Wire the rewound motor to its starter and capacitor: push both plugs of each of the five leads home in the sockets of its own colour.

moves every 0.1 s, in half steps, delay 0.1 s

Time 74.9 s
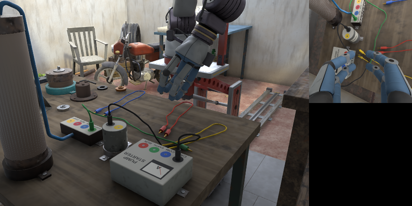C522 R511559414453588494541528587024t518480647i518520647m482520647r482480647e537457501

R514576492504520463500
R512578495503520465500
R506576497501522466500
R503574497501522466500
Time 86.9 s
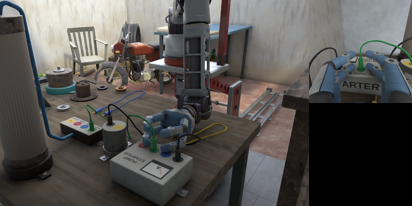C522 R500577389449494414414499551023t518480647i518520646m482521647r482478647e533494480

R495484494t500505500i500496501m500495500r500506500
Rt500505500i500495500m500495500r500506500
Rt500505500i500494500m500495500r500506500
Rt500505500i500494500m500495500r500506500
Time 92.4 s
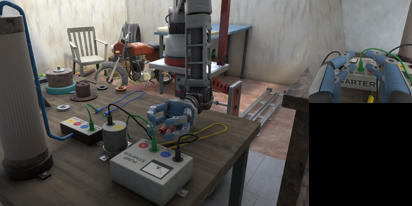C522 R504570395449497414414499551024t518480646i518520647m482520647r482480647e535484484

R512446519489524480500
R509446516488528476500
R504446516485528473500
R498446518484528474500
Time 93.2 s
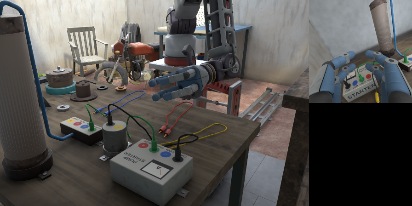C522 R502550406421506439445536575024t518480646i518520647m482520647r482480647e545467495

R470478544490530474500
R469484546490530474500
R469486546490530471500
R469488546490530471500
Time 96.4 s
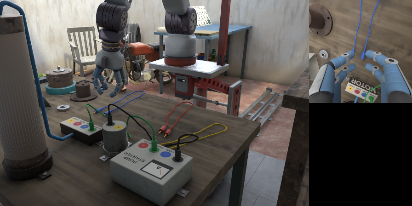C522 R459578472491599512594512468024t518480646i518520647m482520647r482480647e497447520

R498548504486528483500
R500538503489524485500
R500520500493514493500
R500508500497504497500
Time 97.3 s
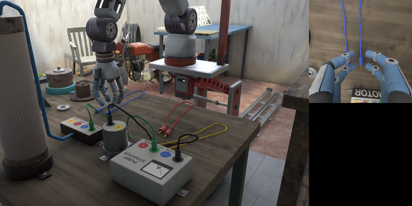C522 R459586472502600504588500452024t518480646i518520647m482520647r482480647e491451519

R503540503t500504500i500495500m500495500r500506500
R500530500t500504500m500495500
R500518500t500504500i500495500m500495500r500506500
R500510500t500504500i500495500m500494500r500506500
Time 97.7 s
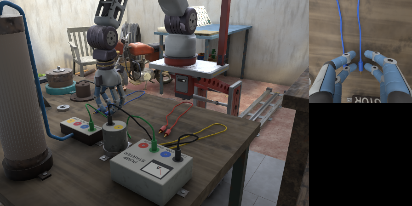C522 R460594473503600505587500450017t518483646i518516647m482516647r482484647e489455516

Rt500504500i500495500r500505500
R500506500500500500500t500504500i500495500m500495500r500505500
Rt500504500i500495500m500499500r500501500
Rt500504501i500495500
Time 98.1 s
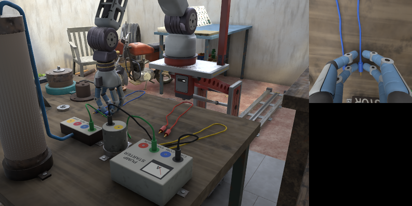C522 R460593473503600504587500450007t518488646i518511647m482513647r482487647e489454516

Rt500504500i500495500
Rt500505500i500495500
Rt500506500i500494500
Ri500494500
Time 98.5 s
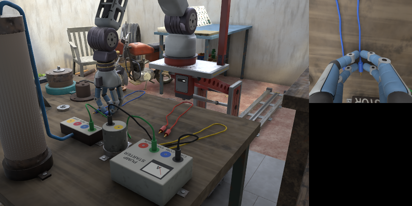C522 R460594473503600504587500450000t518492647i518506647m482513647r482487647e489454516

Rt500506499i500494499
Rt500509496i500488494m500490496r500510496
Rt500522487i500469480m500471485r500529485
Rt500532478i500456464m500457471r500543471
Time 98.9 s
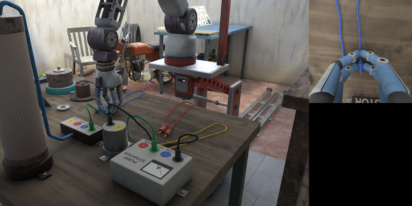C522 R460594473503600504587500450000t518494648i518506648m482512646r482488646e489455516

Rt500534474i500453458m500455465r500545465
Rt500533475i500453459m500456466r500545466
hold
R500496500
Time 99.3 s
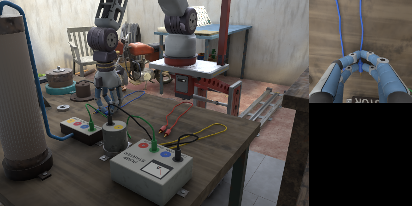C522 R460594473503600504587500450000t518496646i518505648m482510645r482489646e489455516

R500486500
R500468500503494503500
R501452499504488507500
R502442496508478512500
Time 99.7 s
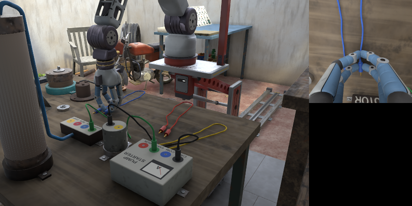C522 R460589473501600506588502453000t519496646i518505648m482510645r482489646e492451518

R502440493512472516500
R505440490515470519500
R506438486515470522500t500533476
R509440483515468522500
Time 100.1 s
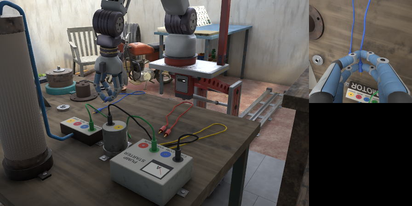C522 R460579472490599512594513469000t519496646i518505648m482510645r482489646e498447520

R511442479515468522500
R514444476513470523500
R515446472510470523500
R518450467510470523500
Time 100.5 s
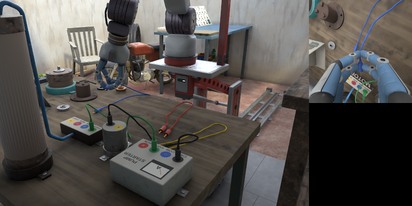C522 R461565467469594518595532495000t519496646i518505648m482510645r482489646e509442521

R520454463512470524500
R524460458513470523500
R526464457513470523500
R526468454512470524500
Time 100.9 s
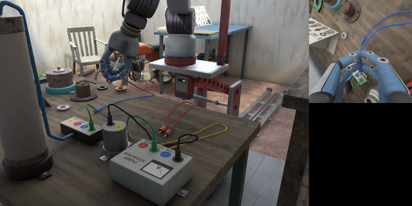C522 R465555459451586517587546518000t519496646i518505648m482510645r482489646e516442519

R527472453512470524500
R529476449512470524500
R529480449512470524500
R530484447512470524500
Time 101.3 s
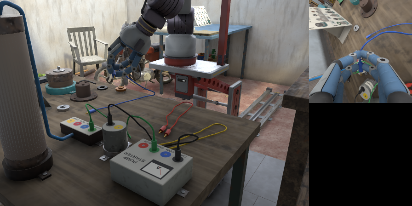C522 R470549449434574511571557540000t519496646i518505648m482510645r482489646e523445514

R529486446513470523500
R529490446513470523500
R529494446512470524500
R532496446512470524500
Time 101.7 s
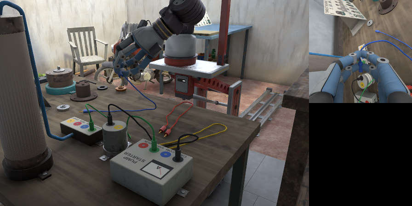C522 R475546437421562502551563559000t519496646i518505648m482510645r482489646e530449509

R530498445512472524500
R532498446512472524500
R532502446515470525500
R532502446513470526500
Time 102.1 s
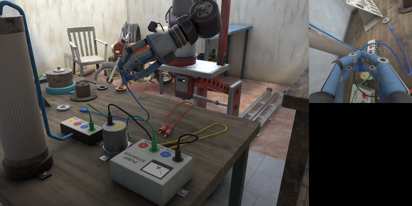C522 R481545425413548490526563573000t519496646i518505648m482510645r482489646e535455503

R530504445513472526500
R530504445512472524500
R532506446512472524500
R532508446512470527500
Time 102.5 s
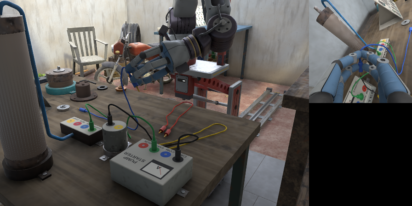C522 R487546415409535478503558581000t519496646i518505648m482510645r482489646e539460499

R532510446512470527500
R530514447512472527500
R530516450510472526500
R530520450510472526500
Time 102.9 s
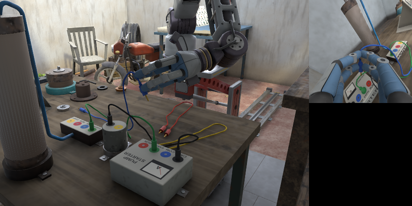C522 R494548402410519460473547584000t519497646i518505648m482510645r482489646e543470493

R530522450510472526500
R529530452512472527500
R527534456512470527500
R526540460513470526500
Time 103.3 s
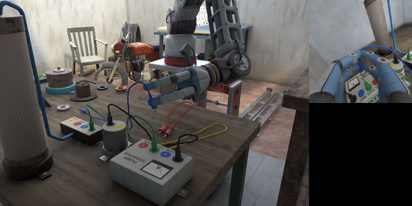C522 R499552392416508446452535580000t519497646i518505648m482510645r482489646e544476489

R522546465513472526500
R518552475515474525500
R513556482516474526500
R507548490516476523500
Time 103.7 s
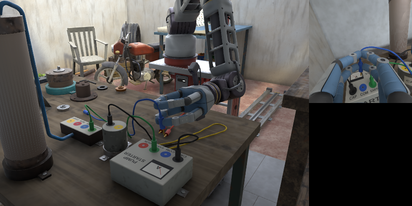C522 R505562384429500429430514570000t519497646i518505648m482510645r482489646e543487484

R504536496512478519500
R503516500508486512500
R500508500
hold
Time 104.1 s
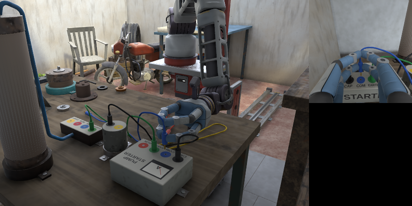C522 R506568383439498421421500561000t519497646i518505648m482510645r482489646e541489482

hold
hold
R501508501
R501514501
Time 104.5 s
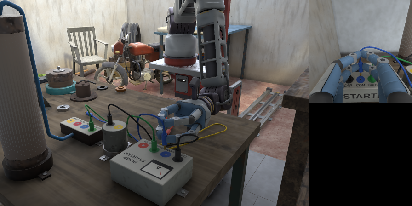C522 R506568383439498421421500561000t519497646i518505648m482510645r482489646e541489482

R503518500
R501514499
R500514500
R500514503
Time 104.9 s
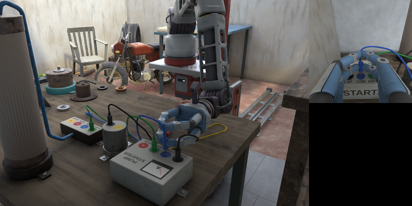C522 R506572383439498421421500561000t519497646i518505648m482510645r482489646e541492481

R500516503
R501522501
R500530503
R500532503
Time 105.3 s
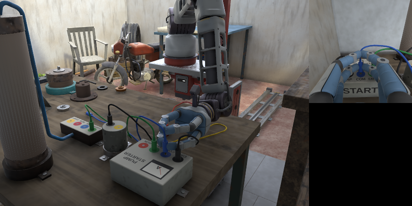C522 R506574383439498421421500561000t519497646i518505648m482510645r482489646e541495481

R500538503
R501544504
R500536503
R500536503
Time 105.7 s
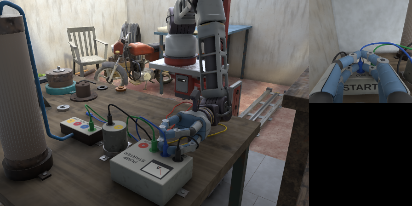C522 R507576383439496421421501561000t519497646i518505648m482510645r482490646e541497480

hold
hold
R499520501
R499508501
R499502501
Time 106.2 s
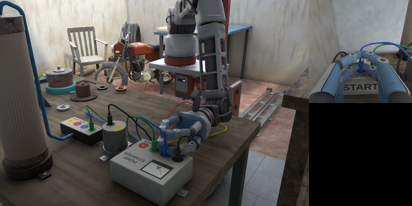C522 R507576383439497421421500561000t519497646i518505648m482510645r482490646e541496480

R500498500
R500498500
hold
hold
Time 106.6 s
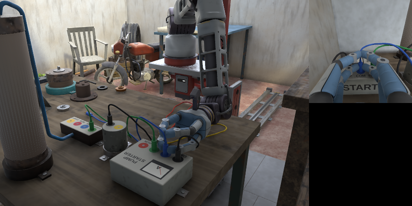C522 R507576383439498421421500561000t519497646i518505648m482510645r482490646e541495480

R500504500
R500508500t500532477m500457468r500544467
Rt500523484i500463472m500466478r500535477
R500508500t500503495i500488491m500487494r500514493
Rt500489500i500508498m500504500r500496500
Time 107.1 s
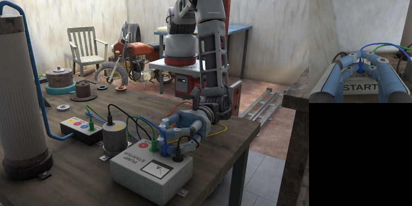C522 R507576383439498421421500561000t519496646i518505648m482510646r482489646e541495480

Rt500487501i500512500m500506501r500494501
Rt500490502i500514501m500506501r500494501
Rt500495501i500509501m500505501r500495501
Ri500503500m500502500r500497500
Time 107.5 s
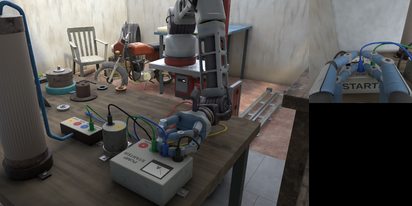C522 R507577383439499421421500561016t519484647i518516646m482515646r482485646e541496480

Ri500499500
hold
R500498500m500501501
hold
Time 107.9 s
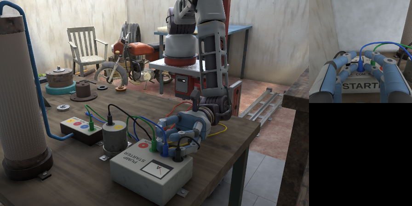C522 R507577383439499421421500561017t519483647i518516646m482516646r482484646e541496480

R500498500r500498501
R505496509501498501500m500501501r500498501
R512490516503496500500
R517482525506496500500
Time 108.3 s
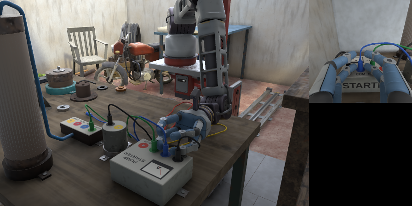C522 R508576385440499420420499560017t519483647i518516646m482517647r482482647e542493481

R519474526t500498500i500502500m500502499r500498500
R517468525496504493500t500497500i500504500m500503499r500496500
R516466520488512487500t500497500r500495500
R514462517481518482500
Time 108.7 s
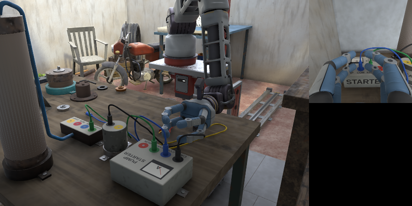C522 R511569390438500422422504562022t519481647i518519646m482519646r482479647e545486484

R511460515477522481500r500499500
R507458513472524479500r500502500
R507458513472522479500
R502458514472522479500
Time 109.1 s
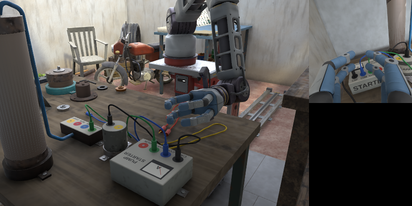C522 R513561393426496432434526570024t519480647i518520647m482520646r482479647e550484486

R498460518472522479500
R492466521474524481500
R485470525475526479500
R479476528477526481500
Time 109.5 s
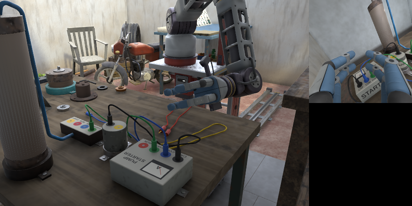C522 R511554398416496447452548573024t519480647i518520647m482520646r482480647e552481488

R476478530475526482500
R475484532475526482500
R473486533475528482500
R472488532474528483500
